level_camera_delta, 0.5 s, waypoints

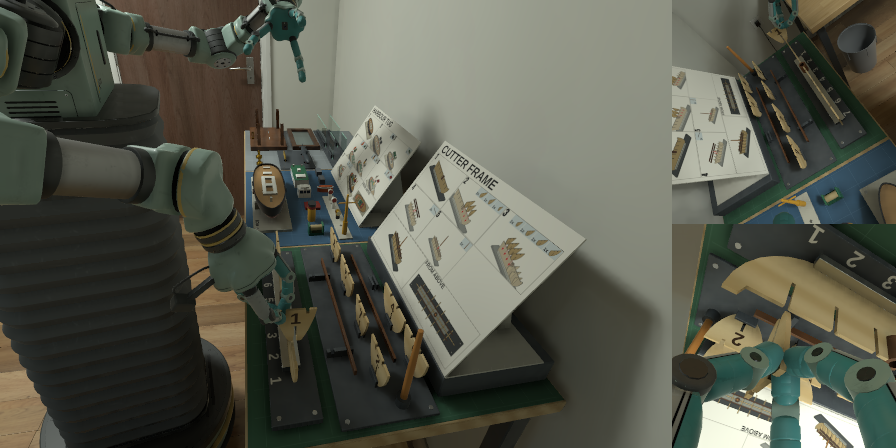R -60 397 404, 42 91 8, -19 0 98, 0, tips 0 -9 146, 4 5 145, -6 5 144. L -114 94 927, 8 50 -86, -100 3 -8, 142, tips 0 82 147, 71 -41 147, -71 -41 147. Base. Camera 1367, 3 51 86, 100 -7 0

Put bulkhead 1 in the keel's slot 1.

R499502497500497500517t500520487i479486481m522486482 L501501501 B500500500
